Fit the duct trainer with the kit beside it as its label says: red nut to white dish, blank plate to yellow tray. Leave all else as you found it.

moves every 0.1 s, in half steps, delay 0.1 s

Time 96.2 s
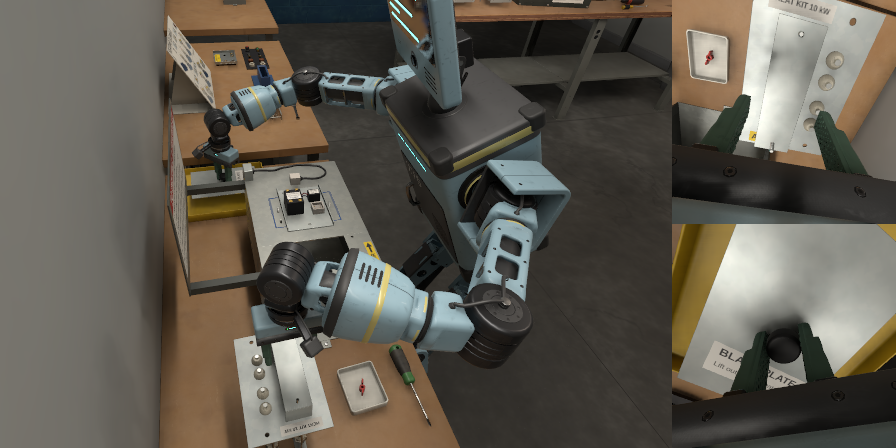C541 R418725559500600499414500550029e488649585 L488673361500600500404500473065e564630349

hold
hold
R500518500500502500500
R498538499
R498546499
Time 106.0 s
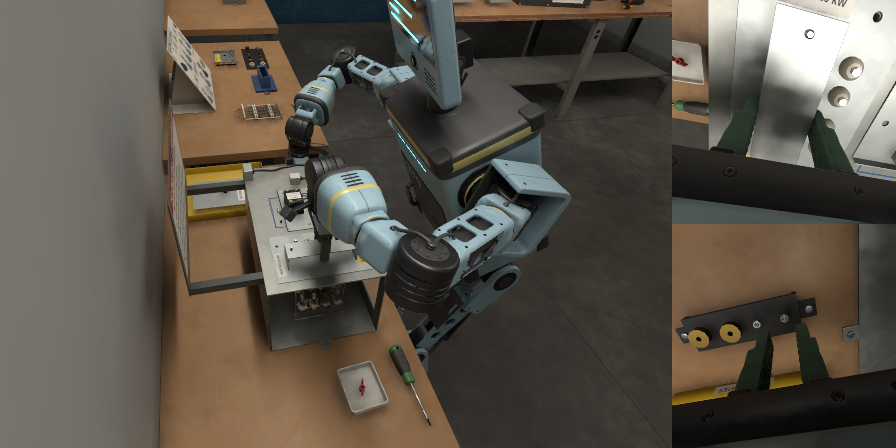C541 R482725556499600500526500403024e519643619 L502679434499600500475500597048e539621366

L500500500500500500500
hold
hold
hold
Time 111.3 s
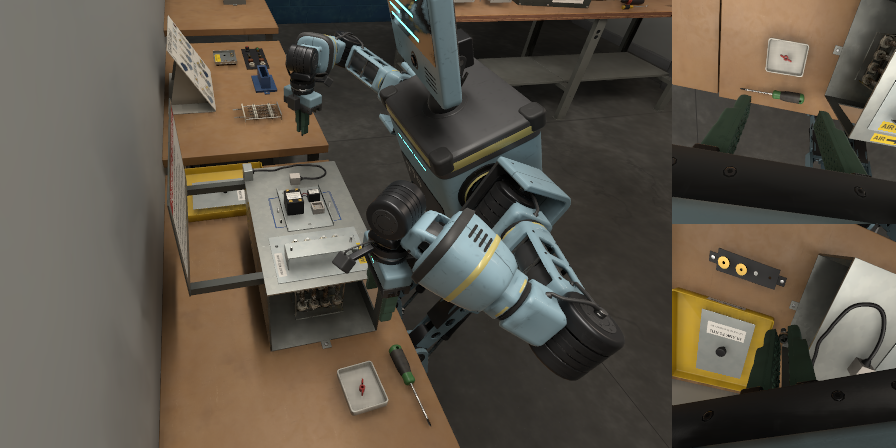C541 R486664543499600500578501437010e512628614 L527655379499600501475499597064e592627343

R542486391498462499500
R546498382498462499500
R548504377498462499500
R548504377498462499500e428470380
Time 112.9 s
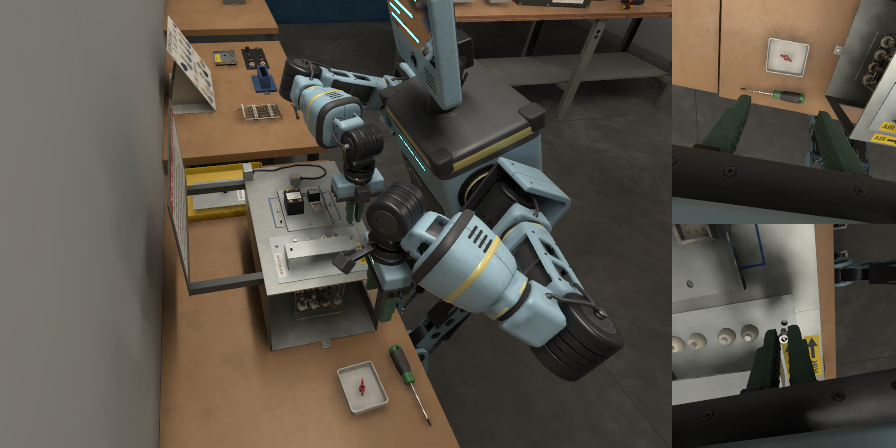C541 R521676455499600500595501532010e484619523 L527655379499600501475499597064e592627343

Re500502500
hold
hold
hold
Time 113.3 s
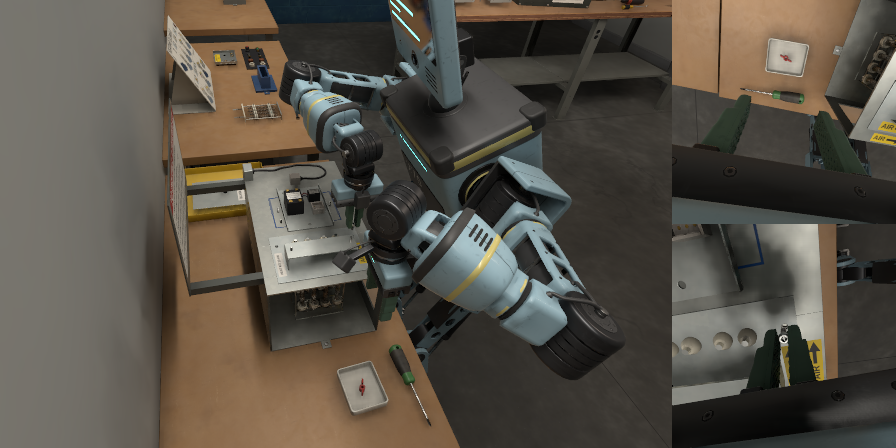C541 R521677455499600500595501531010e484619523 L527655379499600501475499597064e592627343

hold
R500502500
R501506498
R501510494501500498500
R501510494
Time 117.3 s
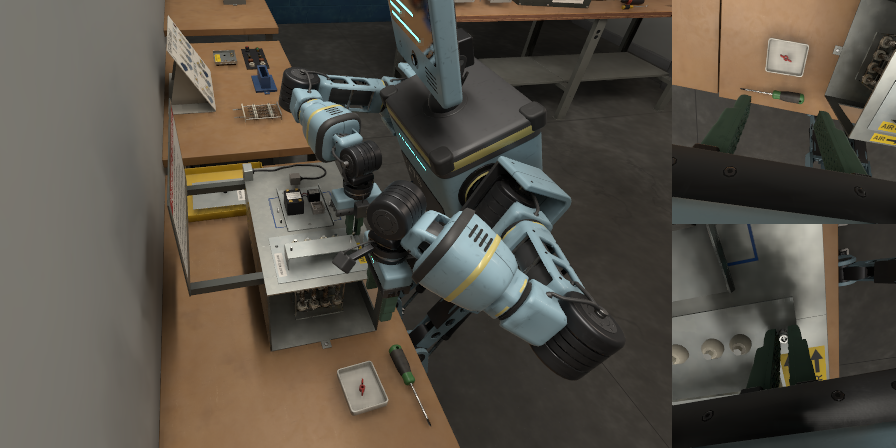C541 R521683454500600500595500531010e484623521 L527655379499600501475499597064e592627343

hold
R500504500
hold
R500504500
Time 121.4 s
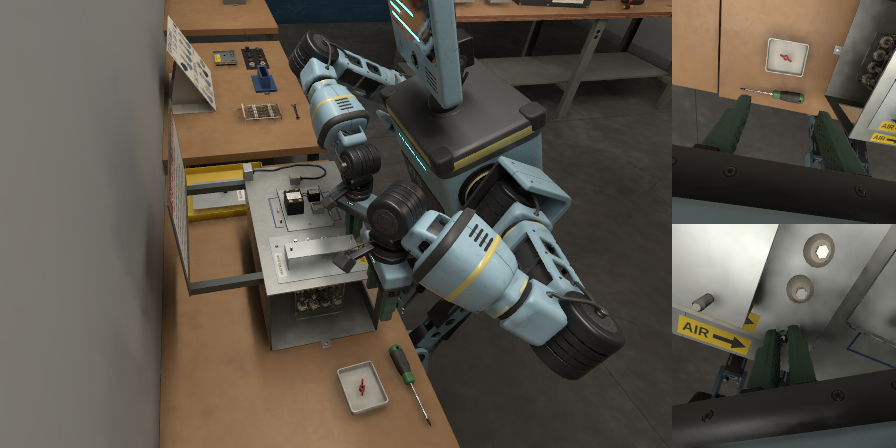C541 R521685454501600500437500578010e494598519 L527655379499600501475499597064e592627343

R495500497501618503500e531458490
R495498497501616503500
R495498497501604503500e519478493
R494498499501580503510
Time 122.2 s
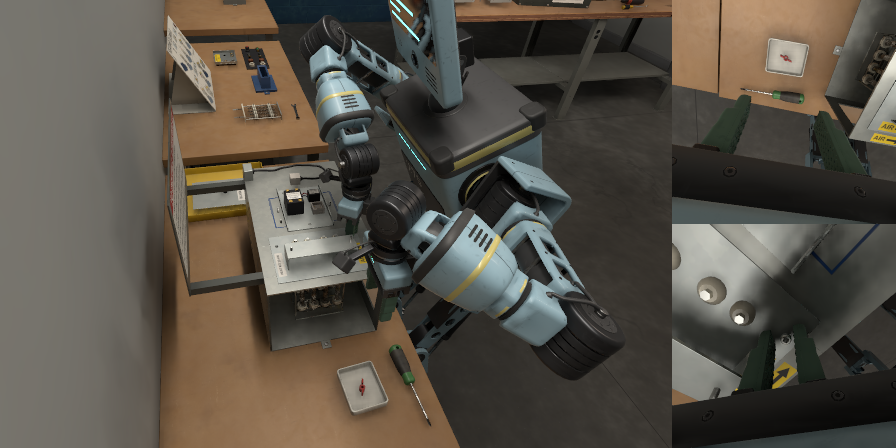C541 R521684454500600500531500595020e499592517 L527655379499600501475499597064e592627343

R500500500498384499500e472540509
R500500500498382499500
R502502501500380500500e480532506
R500502500500382500500
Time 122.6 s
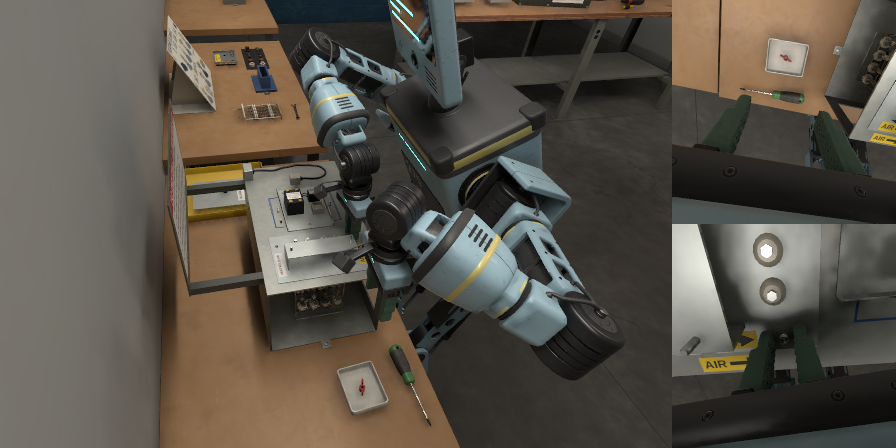C541 R521684454500600500450500587020e492600519 L527655379499600501475499597064e592627343

R500500500500382500500e485528504
R500500500498382499500
R500500500498382499500e487528505
R500500500500382500500
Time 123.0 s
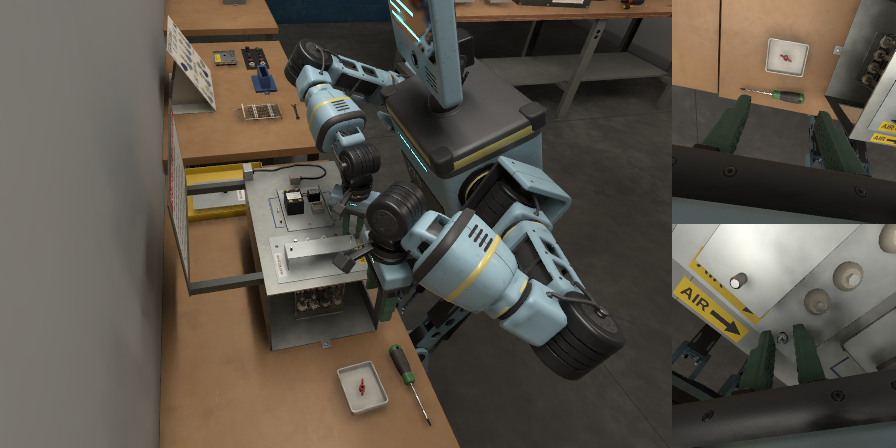C541 R521684454500600500400500504020e488609521 L527655379499600501475499597064e592627343

R500500500499380502500e490524502
R500502500498380499500
R500500500498382499500e492522503
R502500501500382500500
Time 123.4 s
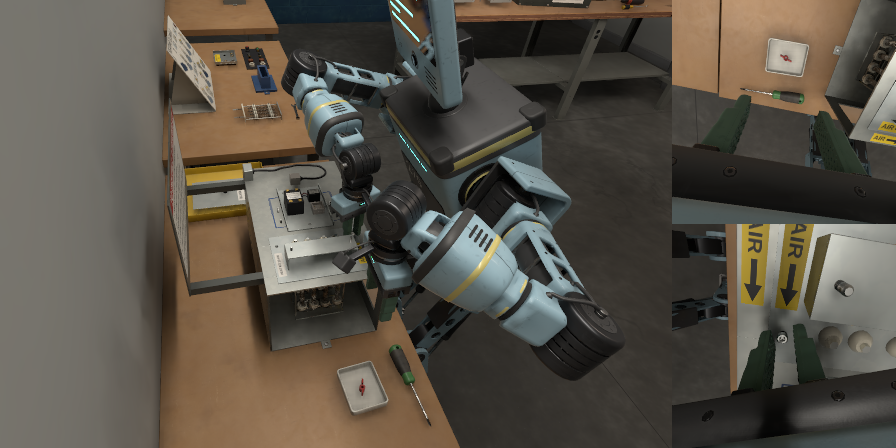C541 R521684454500600500426500432020e486613521 L527655379499600501475499597064e592627343

R503500499500382500500
R501500498500382500500e494524499
R500500500498382499500e495518502
R500500500498382499500
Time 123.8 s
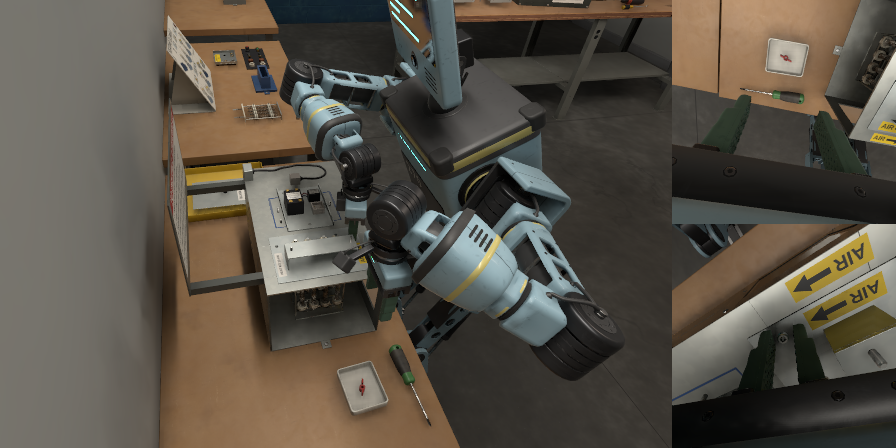C541 R521684454500600500517500401020e485619521 L527655379499600501475499597064e592627343

R499502502500380500500e495520502
R500500500498380499500
R500502500498382499500e497512501
R500502500498386499500
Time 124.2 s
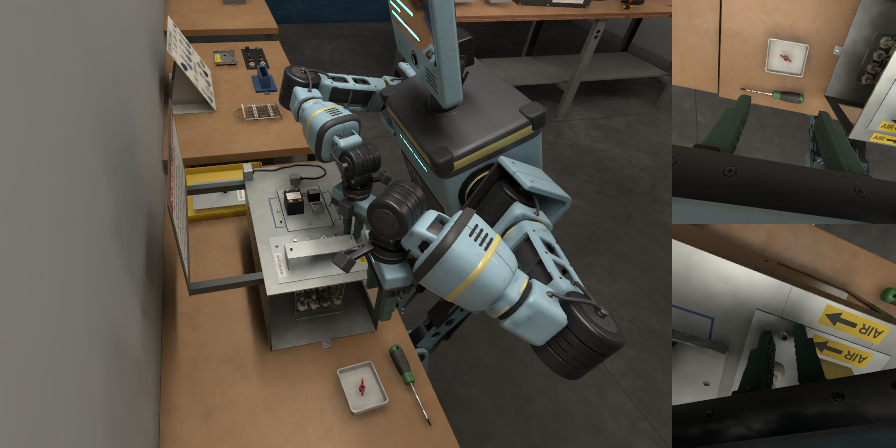C541 R521684454500600500582500443020e484623521 L527655379499600501475499597064e592626343

R500498500500410500500
R500498500500442500480
R500500500500490500500
R500500500500536500500e502490501
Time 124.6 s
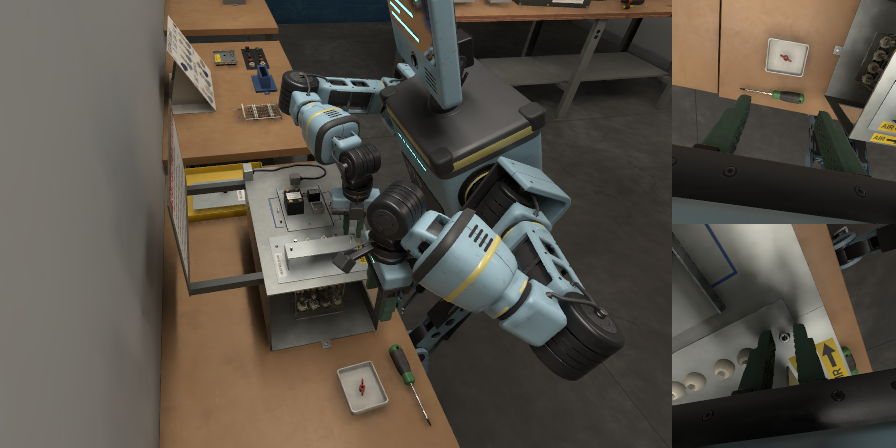C541 R521684454500600500600500506012e483625521 L527655379499600501475499597064e592627343

R498500499500576500500
R498500499500604500500e504480500
R498500499502618501500
R500500500502620501500
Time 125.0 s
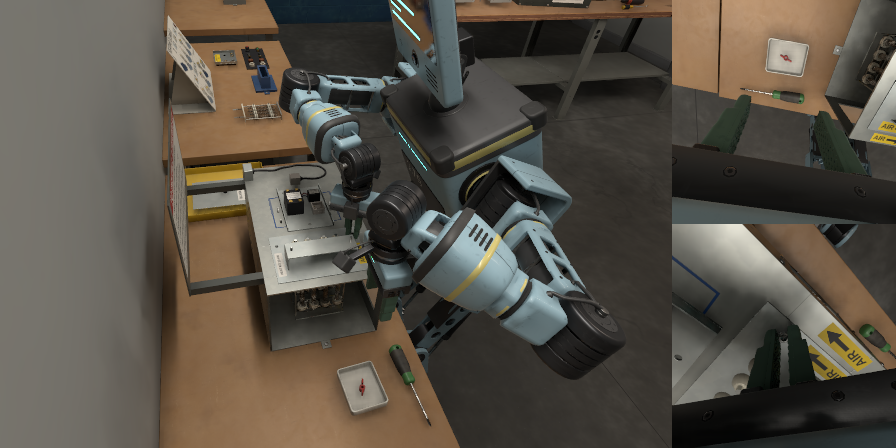C541 R521684454501600500590499457009e484623522 L527655379499600501475499597064e592626343

R500500500502618501500e506480496
R500500500502618501500
R500500500502618501500
R498500499502618501500e506476496
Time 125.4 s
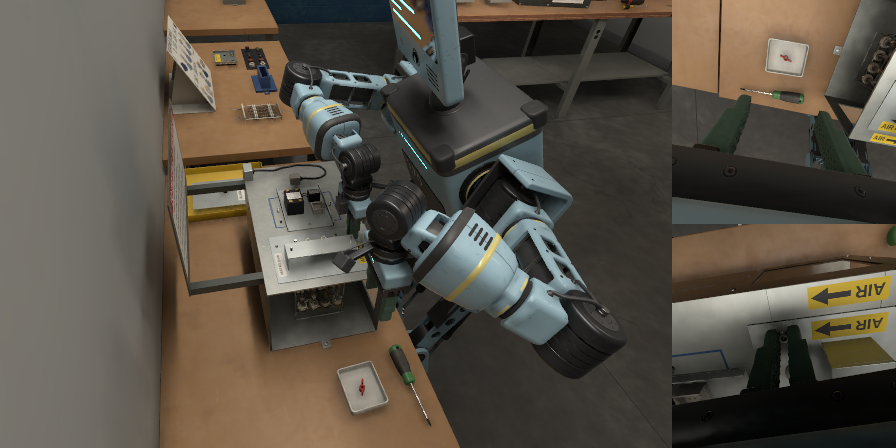C541 R521685454500600500512500401009e485619522 L527655379499600501475499597064e592626343

R498500499502620501500
R499500497502620501500
R499500497502618501500e509476495
R499500497502618501500
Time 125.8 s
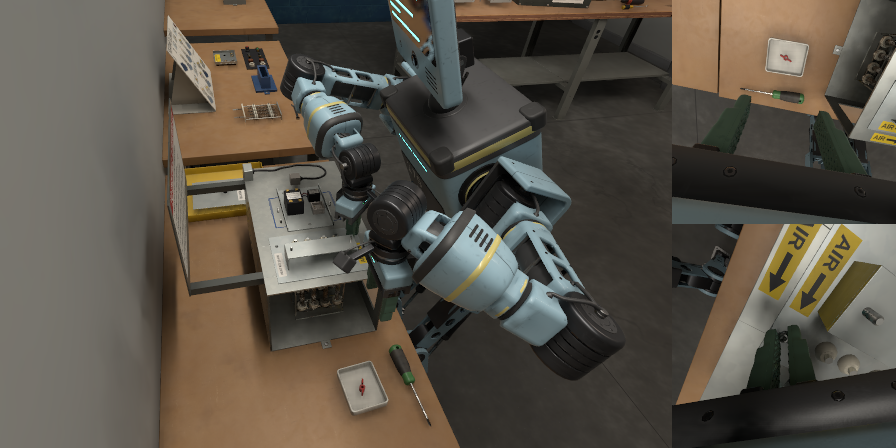C541 R521685454500600500438500421009e486615521 L527655379499600501475499597064e592627343

R499500497502618501500e513468495
R499500497500618500500
R499500497499620502500
R497500496499620502500e515468496
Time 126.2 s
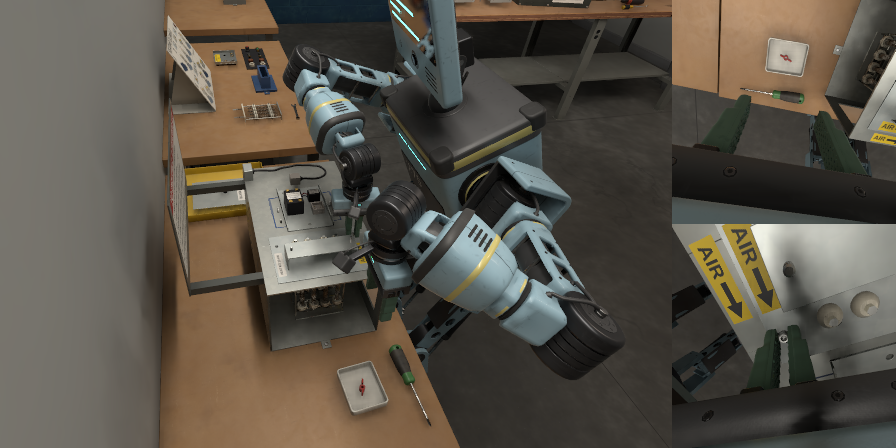C541 R521685454500600500400500509009e489607520 L527655379499600501475499597064e592627343

R497500496500618500500
R496500498502618501500e520462494
R496500498502620501500
R496500498501620503500
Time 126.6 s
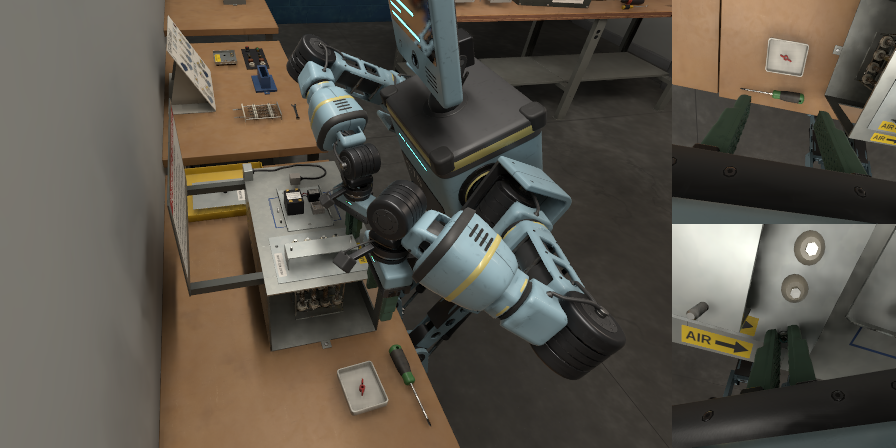C541 R521685454501600500445500583009e493600519 L527655379499600501475499597064e592627343

R496500498501618503500e526462492
R496500498499614502500
R496500498499592502500
R496500498502562501500e519476493
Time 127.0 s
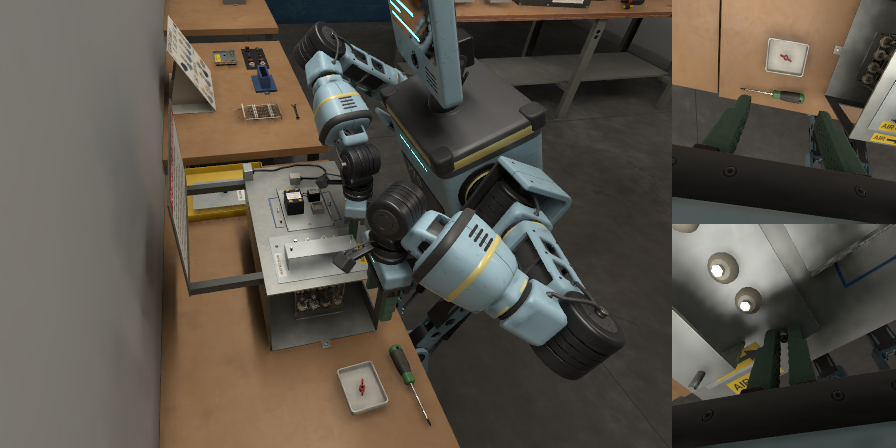C541 R521685454500600500527500596009e498593518 L527655379499600501475499597064e592627343

R496500498502532501500
hold
hold
hold
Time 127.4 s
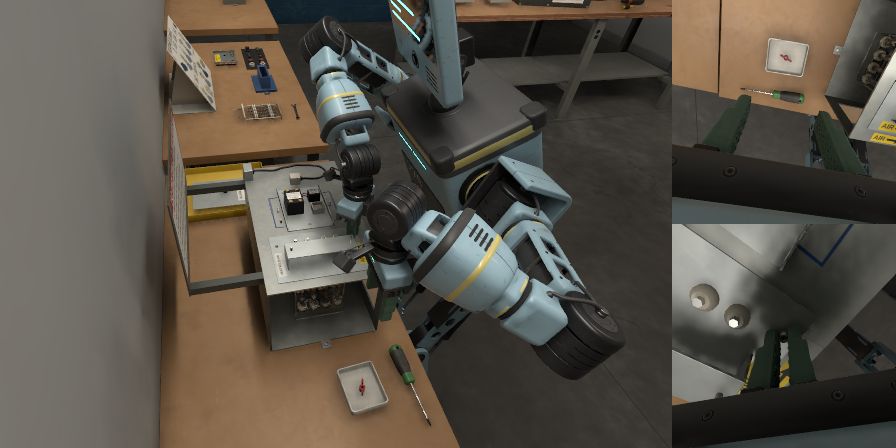C541 R521685454500600500546499589009e499591517 L527655379499600501475499597064e592627343

R494498499499488502510
R492498498497470501500
R495498497497432501500
R500500500500398500500e476530509
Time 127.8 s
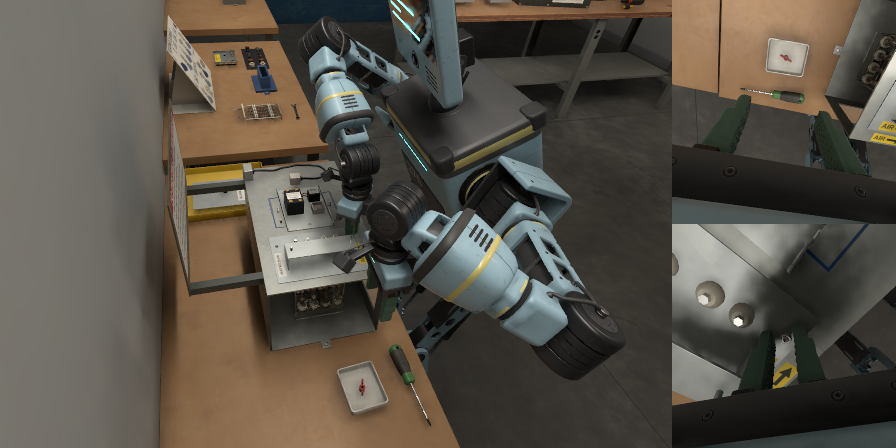C541 R520684454500600499531501595019e497594518 L527655379499600501475499597064e592627343

R502500501500384500500
R500500500500382500500
R500500500500382500500e480534506
R500500500499382502500
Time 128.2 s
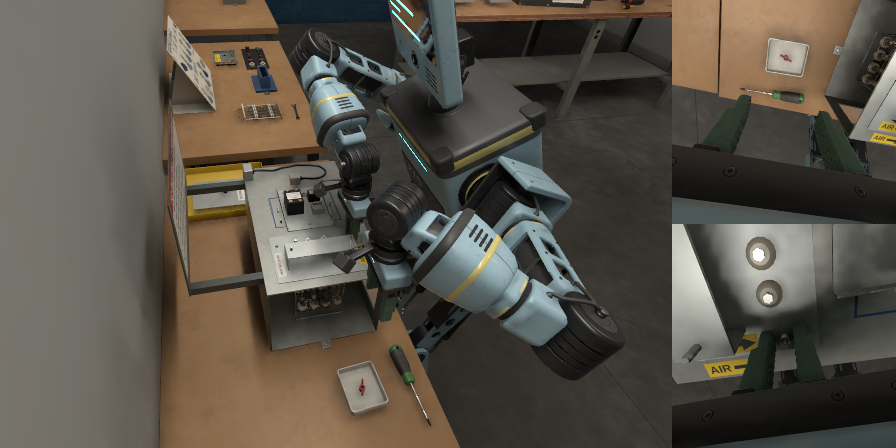C541 R520684454500600500458500591019e492600520 L527655379499600501475499597064e592627343

R500500500499382502500e485528504
R500500500500382500500
R500502500500382500500e486532502
R500502500500382500500e487528505
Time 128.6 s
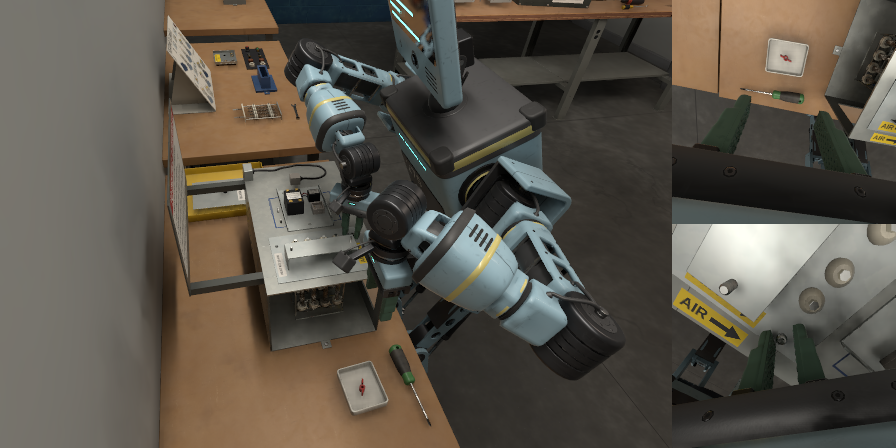C541 R520684454500600500401500513019e488609521 L527655379499600501475499597064e592627343

R500500500500380500500
R500500500500380500500e489526504
R500500500498382499500
R500500500500382500500e493518501
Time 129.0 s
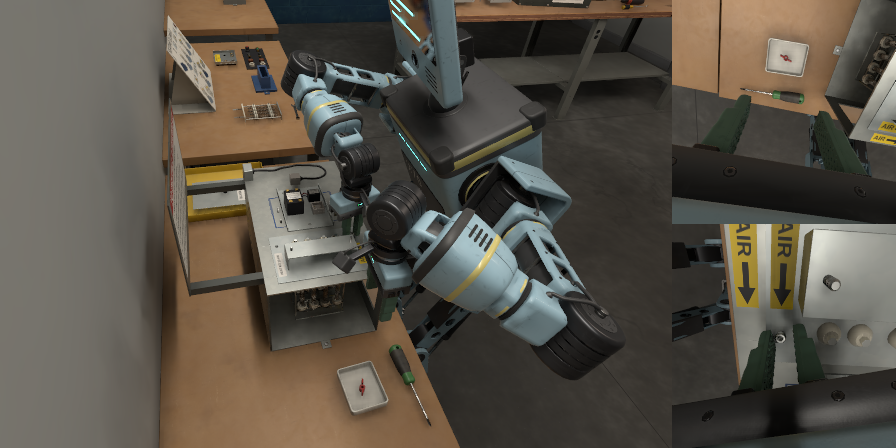C541 R520684454500600500428500431019e486615522 L527655379499600501475499597064e592627343

R502500501499382502500
R503500499499382502500e496516498
R500502500500382500500
R500500500500380500500e496518500
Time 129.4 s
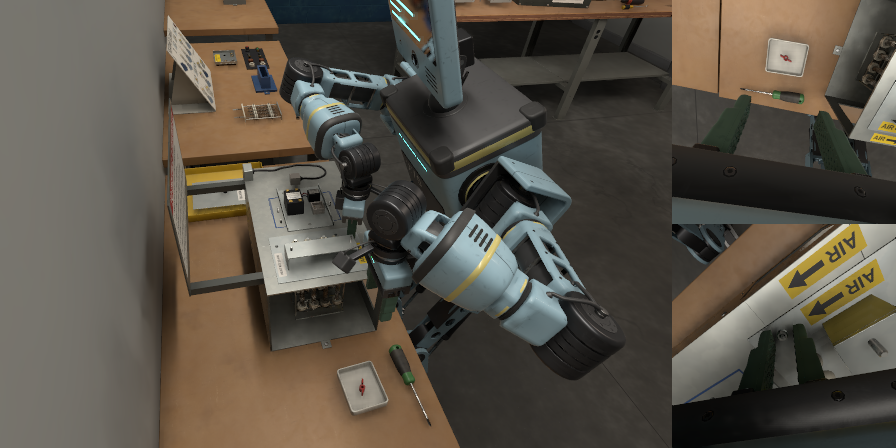C541 R520684454499600500497500400019e485618521 L527655379499600501475499597064e592627343

R500500500500382500500
R501500498498382499500e498514499
R500500500498382499500
R499500502500388500500
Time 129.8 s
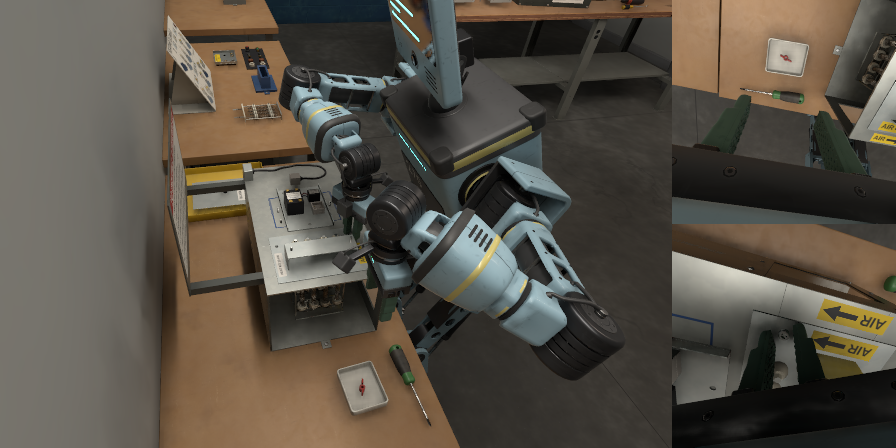C541 R520684454500600500576500435019e484622521 L527655379499600501475499597064e592626343

R500502500500418500500
R501500498500458500481
R500500500500502500500
R497500501500540500500e503486499
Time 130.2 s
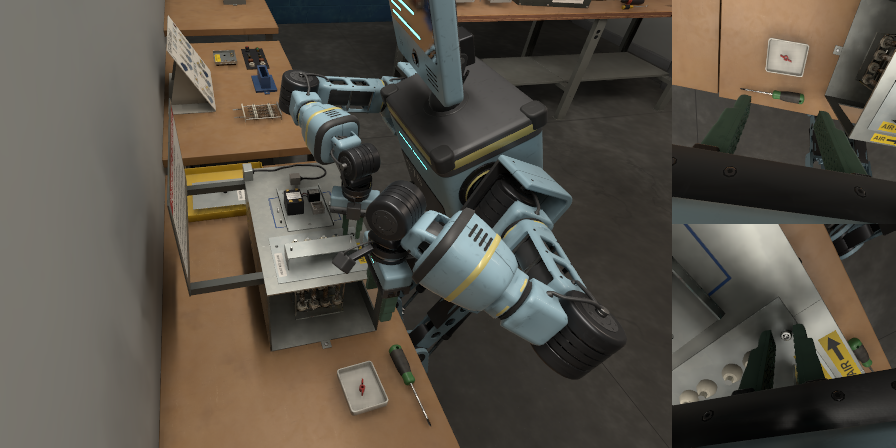C541 R521684454500600500599500490010e483625521 L527655379499600501475499597064e592626343

R496500500500580500500
R496500500502608501500
R496500500502618501500e504480502
R497500501501620503500
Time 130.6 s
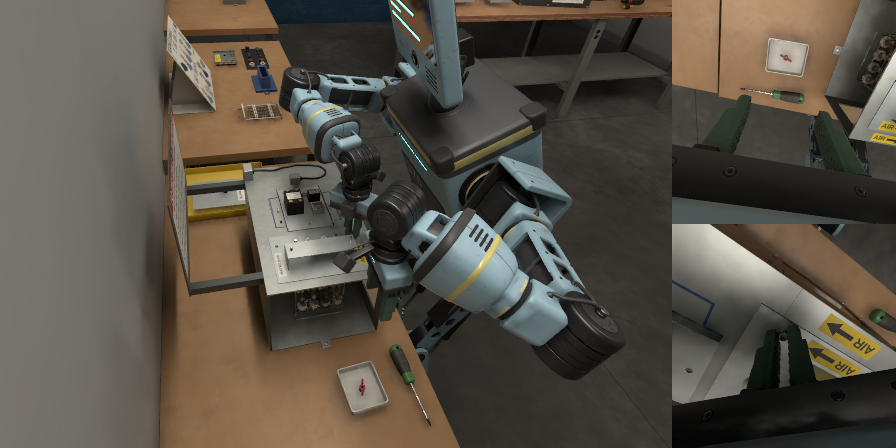C541 R521684454500600500575500434009e484622522 L527655379499600501475499597064e592626343

R497500501501622503500
R498500499500622500500e504478500
R498500499500620500500
R498500499502620501500
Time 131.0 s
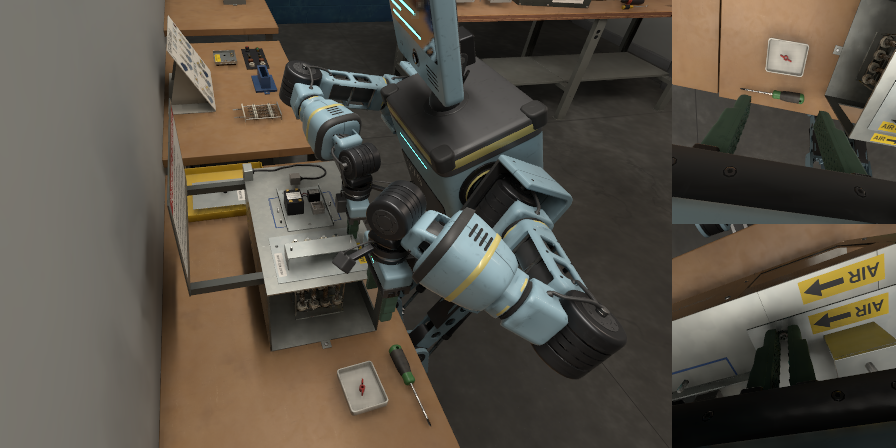C541 R521684454500600499495499400009e485617522 L527656379499600501475499597064e592627343

R497500496502620501500e509476495
R497500496500618500500
R497500496500618500500e510472498
R495500496500620500500
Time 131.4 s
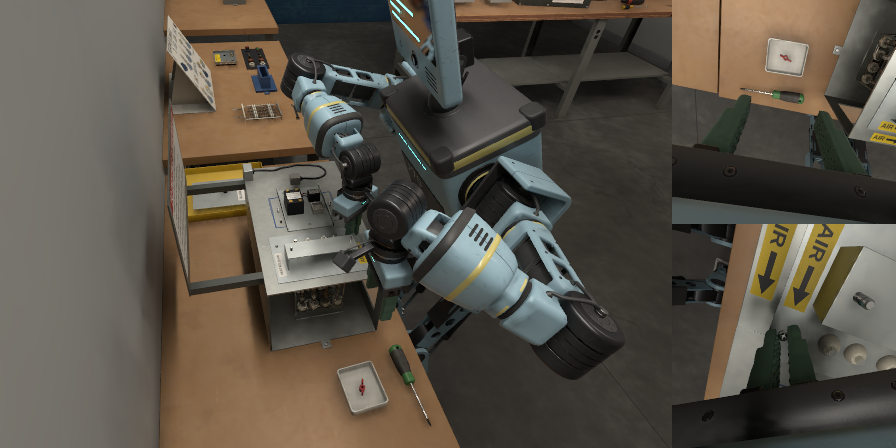C541 R521685454500600500419500441009e487612521 L527655379499600501475499597064e592627343

R495500496499620502500e512468499
R494500495499620502500
R494500495499620502500e516468494
R494500495499620502500e518464495
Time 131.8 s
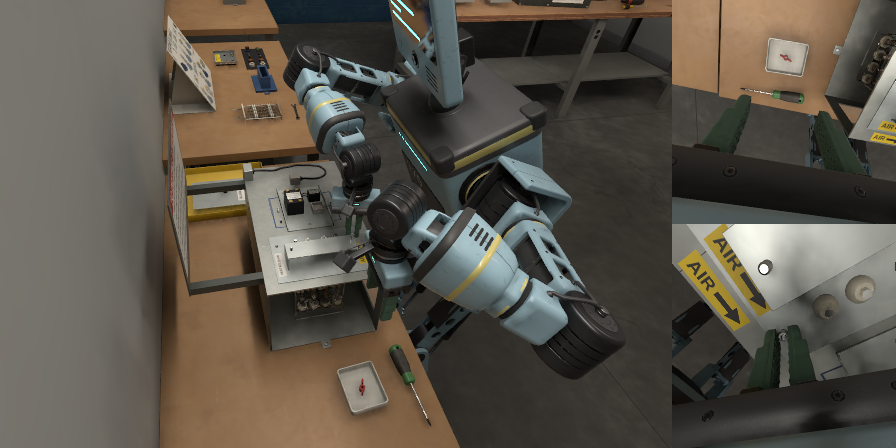C541 R521685455500600500401500515009e488608521 L528655379499600501475499597064e592627343

R492500494499620502500e518466495
R492500494499620502500e519468493
R491500496501620503500e522466490
R491500496501620503500e526460492
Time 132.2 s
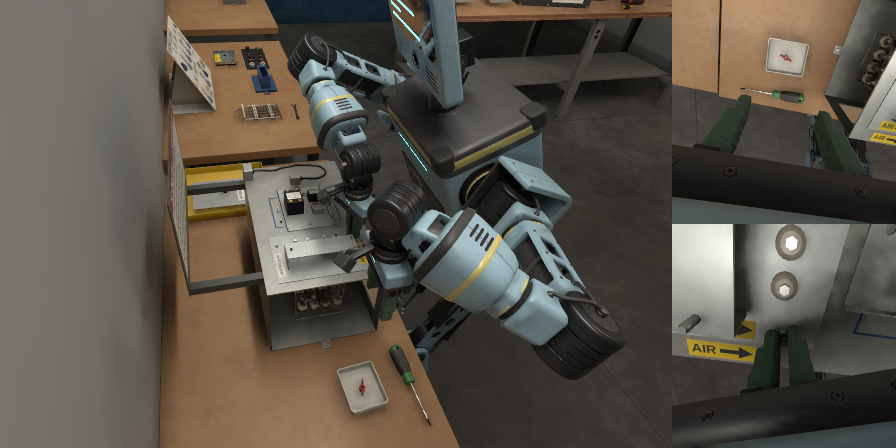C541 R522685454501600500460501592009e493600519 L528655379499600501475499597064e592627343

R490500498501620503500e528458491
R488498497501616503500e530458492
R490498498501592503500
R489498499500560504510
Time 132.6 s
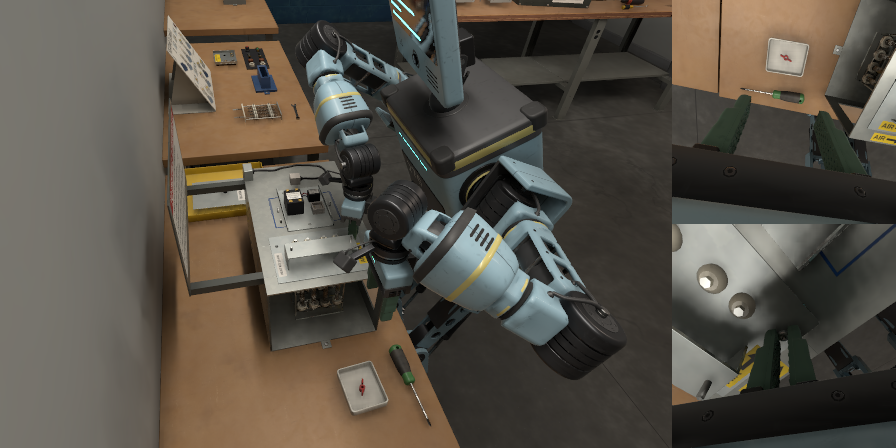C541 R522685454501600500543500590009e498592517 L528655379499600501475499597064e592627343

R489498499498512504500
R492498498499466502500
R500500500500424500500
R502500501499396502500e477530507
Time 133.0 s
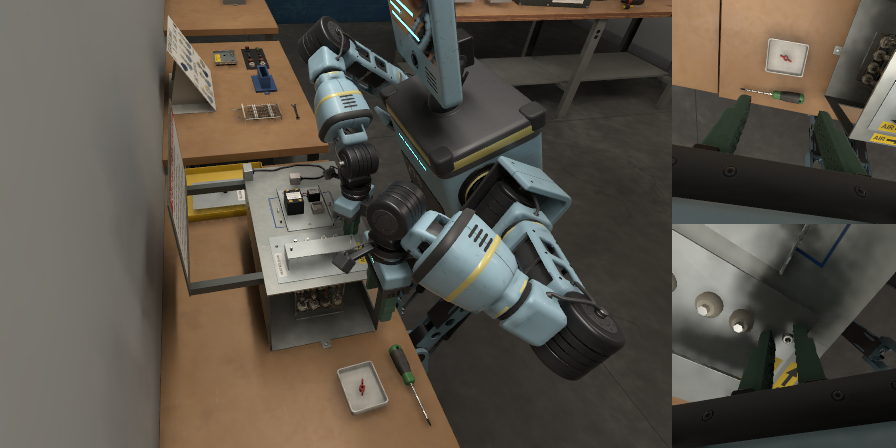C541 R520684454500600500540500592019e496594518 L527655379499600501475499597064e592627343

R500500500499384502500
R500500500499380502500e478536505
R500502500500380500500
R500500500500382500500e482532505
